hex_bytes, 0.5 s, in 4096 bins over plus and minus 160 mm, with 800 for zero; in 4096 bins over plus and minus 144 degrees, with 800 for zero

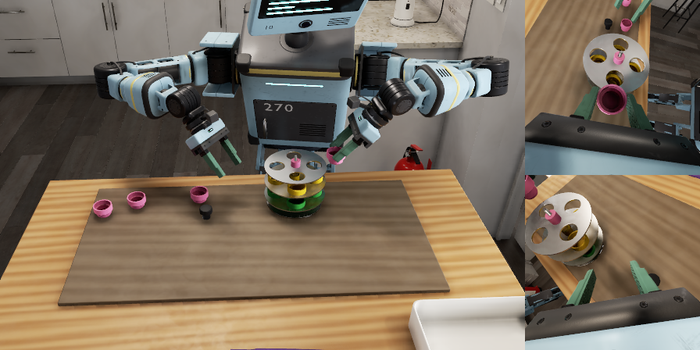R -97 782 1169, 55 75 -36, -56 1 -83, 62. L 191 738 1175, -66 75 -1, -3 -1 100, 49. Base. Camera 920, 0 57 82, 100 1 0

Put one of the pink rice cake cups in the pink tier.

3E9BDC63A7F980580E6FBA078299977FE7FF80296B800800800
